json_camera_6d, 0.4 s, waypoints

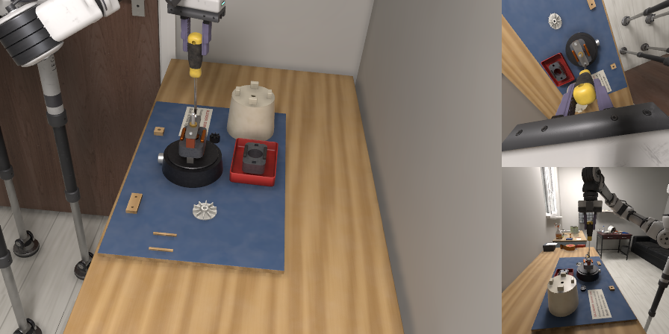R -119 -260 1143, -8 79 61, -96 -23 18, 32. Base. Camera 827, 8 -79 -61
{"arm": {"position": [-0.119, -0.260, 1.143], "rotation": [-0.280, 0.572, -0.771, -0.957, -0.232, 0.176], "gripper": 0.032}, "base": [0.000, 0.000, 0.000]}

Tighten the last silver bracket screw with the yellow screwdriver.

{"arm": {"position": [-0.116, -0.260, 1.143], "rotation": [0.599, 0.527, -0.604, -0.797, 0.321, -0.511], "gripper": 0.022}, "base": [0.000, 0.000, 0.000]}
